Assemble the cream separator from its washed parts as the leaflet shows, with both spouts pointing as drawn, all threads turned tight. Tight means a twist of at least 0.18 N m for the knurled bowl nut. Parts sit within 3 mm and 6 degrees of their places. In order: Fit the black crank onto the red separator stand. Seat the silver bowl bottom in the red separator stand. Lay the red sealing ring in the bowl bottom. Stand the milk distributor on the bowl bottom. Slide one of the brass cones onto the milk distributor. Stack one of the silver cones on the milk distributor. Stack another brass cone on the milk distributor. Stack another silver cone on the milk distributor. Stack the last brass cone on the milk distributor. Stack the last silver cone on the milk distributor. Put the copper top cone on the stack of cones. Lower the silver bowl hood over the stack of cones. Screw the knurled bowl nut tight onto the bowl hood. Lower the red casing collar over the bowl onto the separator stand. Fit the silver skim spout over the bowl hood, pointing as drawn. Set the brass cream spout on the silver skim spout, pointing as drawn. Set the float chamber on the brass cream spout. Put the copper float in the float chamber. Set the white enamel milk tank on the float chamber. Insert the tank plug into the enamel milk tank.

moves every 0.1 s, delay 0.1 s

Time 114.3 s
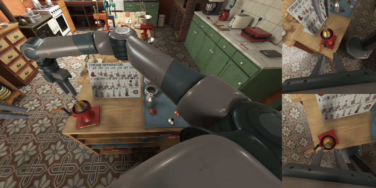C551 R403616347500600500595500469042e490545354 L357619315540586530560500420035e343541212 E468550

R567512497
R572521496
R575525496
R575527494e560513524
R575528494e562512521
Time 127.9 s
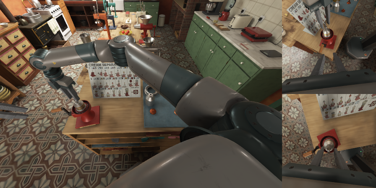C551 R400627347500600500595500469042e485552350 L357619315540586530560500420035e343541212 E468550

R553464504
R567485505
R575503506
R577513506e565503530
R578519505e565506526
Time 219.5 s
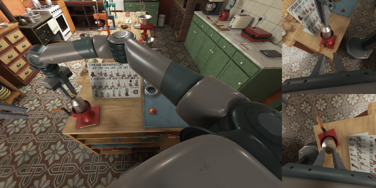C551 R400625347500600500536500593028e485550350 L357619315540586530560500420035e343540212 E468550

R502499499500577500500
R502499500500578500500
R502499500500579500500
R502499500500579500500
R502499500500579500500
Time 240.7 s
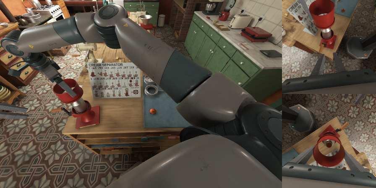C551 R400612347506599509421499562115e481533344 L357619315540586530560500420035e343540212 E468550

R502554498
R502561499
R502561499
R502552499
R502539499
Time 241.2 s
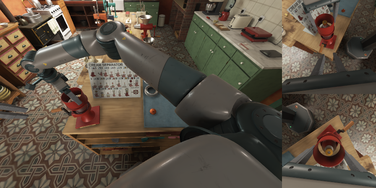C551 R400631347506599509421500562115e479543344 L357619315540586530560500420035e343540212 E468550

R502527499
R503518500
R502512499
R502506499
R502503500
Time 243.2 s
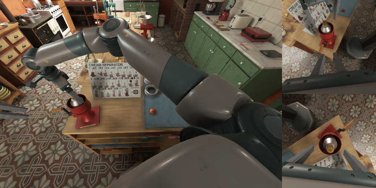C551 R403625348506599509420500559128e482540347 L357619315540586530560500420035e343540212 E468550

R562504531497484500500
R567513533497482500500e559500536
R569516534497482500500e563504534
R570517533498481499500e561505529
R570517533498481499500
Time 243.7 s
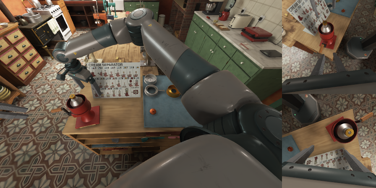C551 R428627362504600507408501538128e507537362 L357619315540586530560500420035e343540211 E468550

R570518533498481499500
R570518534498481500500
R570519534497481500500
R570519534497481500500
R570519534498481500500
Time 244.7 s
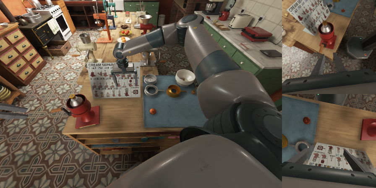C551 R480642389502600503401502488128e558544372 L357618315540586530560500420035e342540211 E468550

R570518534499481500500
R570518534499481500500e548512492
R569518534499481501500e544510491
R568519534499481501500
R568520534499481501500
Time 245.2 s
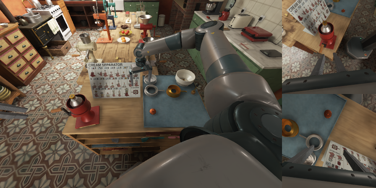C551 R506649402500600501407501463128e577549369 L357619315540586530560500420035e342541211 E468550

R561529530499483501500
R550541524500486500500
R534552515500491500500
R519556508
R508549503
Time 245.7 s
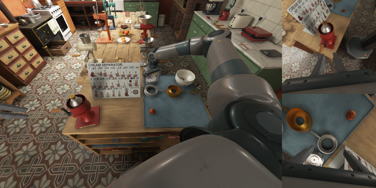C551 R523665411500600499415499448128e584558366 L357619315540587530560500420035e342541212 E468550

R503537500
R501523499
R501512499
R501506499
hold
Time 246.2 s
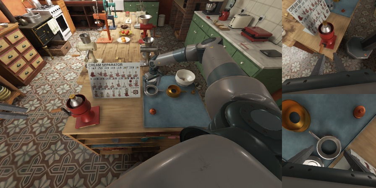C551 R524675412500600500415500447128e582563366 L357619315540586530560500420035e342540211 E468550

hold
hold
R500499499
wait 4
R499499499
hold
R499499498
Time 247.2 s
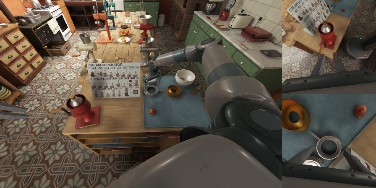C551 R524676412500600500415500447128e582563366 L357619315540586530560500420035e342541211 E468550

hold
hold
hold
hold
R501508498e491503503
R502517497
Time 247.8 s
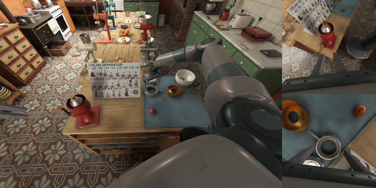C551 R524676411500600500415500448128e581563366 L357619315540586530560500420035e342541211 E468550

R503522497
R502521498
R501515498
R501510499
hold
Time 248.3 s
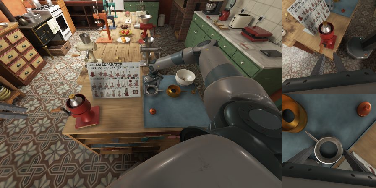C551 R524683411500600500415500448128e579566367 L357618315540586530560500420035e342540211 E468550

hold
hold
R501499499500500500460
R501499499500500500460
R501499498500500500460
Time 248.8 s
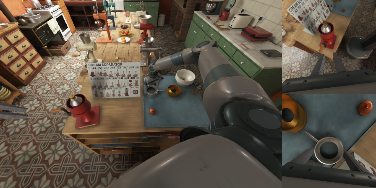C551 R524684411500600500415500447115e579567367 L357618315540586530560500420035e342540211 E468550

R501499498500500500490
R500497499500500500490
R500486499500500500490
R500471499
R500451499
R499436497
R494429488500503500500
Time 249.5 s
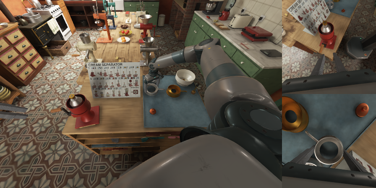C551 R524677411500600500415500448115e581563366 L357618315540586530560500420035e342540211 E468550

R488430478500507500500
R479438465500511500500e510469498
R472446454499515500500e503472499
R467453447499517500500e497475501
R465456444499518500500e491478503
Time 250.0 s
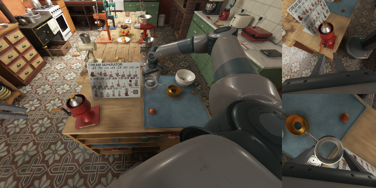C551 R518651401500600500409500458115e588549365 L357618315540586530560500420035e342540211 E468550

R463458444499518500500e487479504
R460458445499519500500
R456461447499519500500
R451463450499520500500
R445467455500520500500
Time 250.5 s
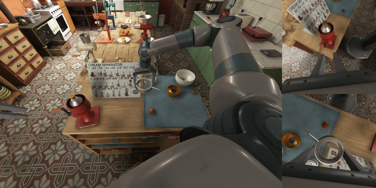C551 R502636380500600500402500482115e581541367 L357618315540587530560500420035e342540212 E468550

R440469459500520500500e443483512
R436473464500520500500e435483511
R433476469500520500500e429483508
R430480473500519500500e426486505
R428483477500519501500e426491502
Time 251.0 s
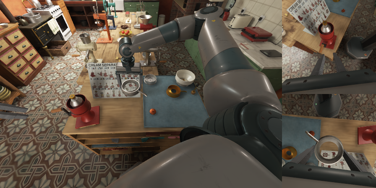C551 R482626367500600500400500506115e564536370 L357619315540586530560500420035e342541212 E468550

R426484480500518501500e425492498
R426486481500518501500e424494494
R426486481500518501500e424495490
R426486482500519501500e425496486
R426485482500519501500
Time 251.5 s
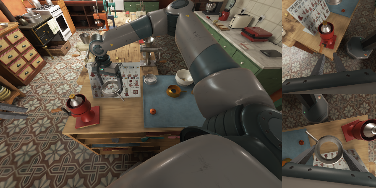C551 R453620359500600500405500530115e535532369 L357619315540586530560500420035e343540211 E468550

R426486482500519501500
R426486482500518501500
R426486481500518501500
R427486482501518501500
R429487482501518501500
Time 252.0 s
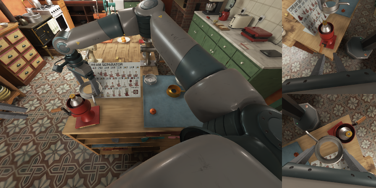C551 R422615352500600499417501555115e502530359 L357618315540586530560500420035e343540211 E468550

R437494484501516501500
R450502487500513501500
R468509492
R483512496
R494510499501502501500
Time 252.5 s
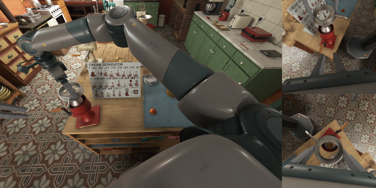C551 R401614347500600500428500569115e485534348 L357618315540586530560500420035e343540212 E468550

R499506499
R501503499
R502501498500500500500
hold
hold
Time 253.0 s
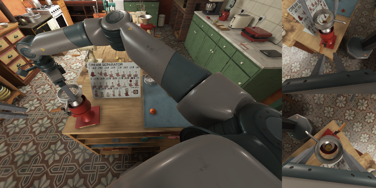C551 R399617347500600501429499570115e484535348 L357618315540586530560500420035e343540212 E468550

R502498500
hold
R502499500
R504504500500501500500
R505512500500502500500
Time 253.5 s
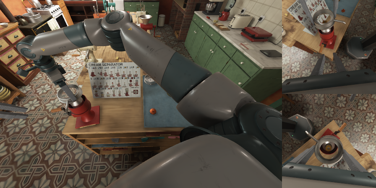C551 R399617347500600500429500570115e484535348 L357618315540586530560500420035e343540212 E468550

R505526500
R504536500
R503536500
R502530500
R501520500
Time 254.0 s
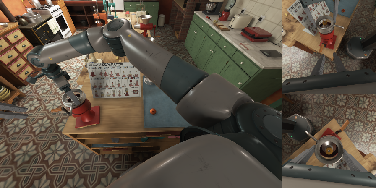C551 R400628347500600500430500571115e484541348 L357618315540586530560500420035e343540212 E468550

R502515499
R502509499
R502506499
hold
hold
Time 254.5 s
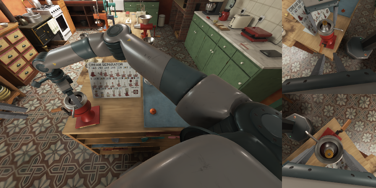C551 R400634347500600500430500571115e483545348 L357618315540586530560500420035e343540212 E468550

hold
R502499500500500500512
hold
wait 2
R502497499
R503487500
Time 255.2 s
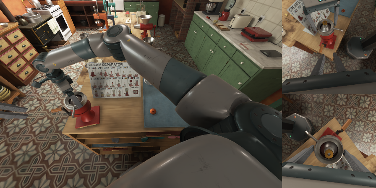C551 R400634347500600500430500571127e483545348 L357618315540586530560500420035e343540212 E468550

R507474501
R519462506
R533458510
R550470516
R562487520
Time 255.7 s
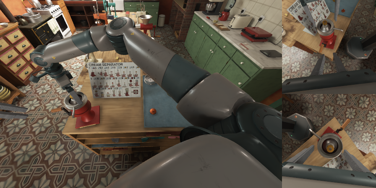C551 R405623349500600501430500571127e492537354 L357618315540586530560500420035e343540212 E468550

R569503523500501500500
R571512523
R572517523e560500526
R572519523
R572519523
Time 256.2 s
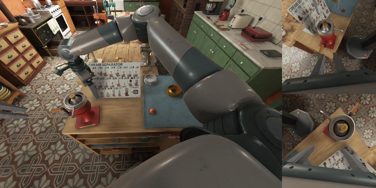C551 R428625357499600501431499572127e511535363 L357618315540586530560500420035e343540211 E468550

R573519523
R573519523
R573519524499501500500
R572519524
R572519523
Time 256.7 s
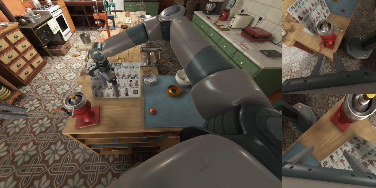C551 R455632367499600501431499572127e536537370 L357618315540586530560500420035e343540211 E468550

R572520523e561508501
R572520523500501499500e559510499
R571519524e558509496
R572519523e560510493
R572520523
